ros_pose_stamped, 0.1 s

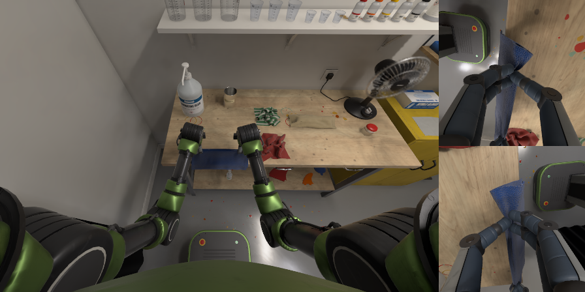R 548 -111 1013, -5 0 -100, -100 0 5, 0, tips 0 -10 145, 12 3 146, -12 3 146. L 552 108 1012, -5 0 -100, 100 3 -5, 0, tips 0 6 145, 12 -6 146, -12 -5 146. Base. Head 0 58. Camera 103 0 1770, 53 0 -85, 0 -100 0
right_pose: {position: {x: 0.5484, y: -0.1114, z: 1.0128}, orientation: {x: 0.707, y: -0.707, z: -0.018, w: 0.016}}
right_gripper: {position: 0.0000}
right_thumb: {thumb_x: 0.0000, thumb_y: -0.0099, thumb_z: 0.1454}
right_index: {index_x: 0.0115, index_y: 0.0035, index_z: 0.1463}
right_middle: {middle_x: -0.0115, middle_y: 0.0028, middle_z: 0.1460}
left_pose: {position: {x: 0.5523, y: 0.1076, z: 1.0125}, orientation: {x: -0.695, y: -0.719, z: 0.018, w: 0.017}}
left_gripper: {position: 0.0000}
left_thumb: {thumb_x: 0.0000, thumb_y: 0.0063, thumb_z: 0.1447}
left_index: {index_x: 0.0115, index_y: -0.0055, index_z: 0.1465}
left_middle: {middle_x: -0.0115, middle_y: -0.0052, middle_z: 0.1465}
base: {forward: 0.0000, left: 0.0000, turn_left: 0.000}
head: {pan: 0.001, tilt: 1.013}

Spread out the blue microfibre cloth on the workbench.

right_pose: {position: {x: 0.5723, y: -0.1123, z: 1.0031}, orientation: {x: 0.707, y: -0.707, z: -0.024, w: 0.022}}
right_thumb: {thumb_x: 0.0000, thumb_y: 0.0228, thumb_z: 0.1241}
right_index: {index_x: 0.0115, index_y: -0.0207, index_z: 0.1320}
right_middle: {middle_x: -0.0115, middle_y: -0.0212, middle_z: 0.1319}
left_pose: {position: {x: 0.5763, y: 0.1086, z: 1.0028}, orientation: {x: -0.695, y: -0.719, z: 0.022, w: 0.021}}
left_thumb: {thumb_x: 0.0000, thumb_y: -0.0245, thumb_z: 0.1239}
left_index: {index_x: 0.0115, index_y: 0.0196, index_z: 0.1319}
left_middle: {middle_x: -0.0115, middle_y: 0.0200, middle_z: 0.1322}
